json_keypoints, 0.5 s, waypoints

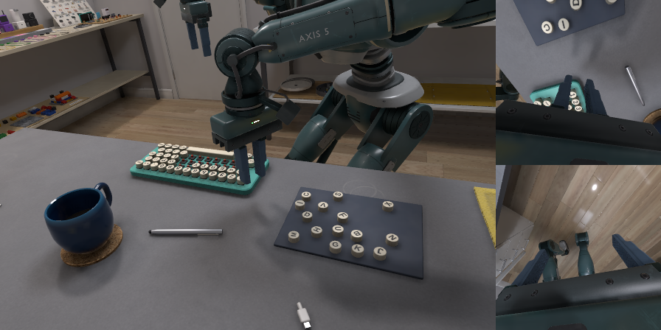R 382 -166 186, 0 0 -100, 0 -100 0, 110. L 464 329 63, 0 0 -100, 98 20 0, 23. Base. Camera 648 794 385, -30 -80 -52, -91 41 -10
{"right": {"points": [382.1, -166.3, 306.3, 382.2, -101.2, 186.4, 382.0, -231.2, 186.3]}, "left": {"points": [463.0, 329.1, 182.8, 484.6, 333.4, 62.9, 442.5, 324.6, 62.7]}, "base": [0.0, 0.0, 0.000]}

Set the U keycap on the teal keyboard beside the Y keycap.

{"right": {"points": [382.1, -166.3, 306.2, 382.2, -101.3, 186.2, 382.1, -231.3, 186.2]}, "left": {"points": [402.9, 456.0, 169.1, 421.2, 467.7, 49.1, 384.1, 445.8, 49.0]}, "base": [-0.1, 0.1, 0.000]}
